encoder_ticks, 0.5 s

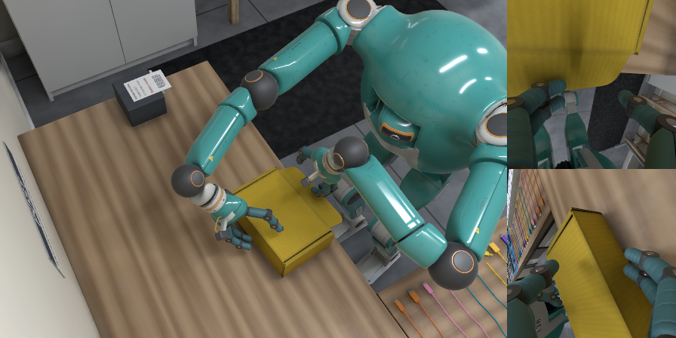R joints 107 24 -53 30 -67 99 -109, 587 26 89, -42 56 -71, 61 -41 -68, 79, tips 0 -49 145, 12 48 146, -12 48 146. L joints 97 49 -57 123 -93 77 3, 386 -30 87, -2 -42 -91, -1 -91 42, 64, tips 0 42 146, 12 -38 145, -12 -41 147. Torso joints 384. Base. Camera 948 420 1199, -35 -42 -84, -79 62 2
3267,2321,1447,2395,1285,3178,809,79,0,-49,145,12,48,146,-12,48,146,3155,2601,1398,3446,994,2927,2083,64,0,42,146,12,-38,145,-12,-41,147,384,0,0,2048

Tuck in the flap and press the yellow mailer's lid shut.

3275,2307,1443,2379,1283,3197,786,80,0,-49,145,12,48,146,-12,48,146,3133,2601,1374,3467,909,2903,2086,68,0,42,146,12,-45,147,-12,-41,147,384,0,0,2048
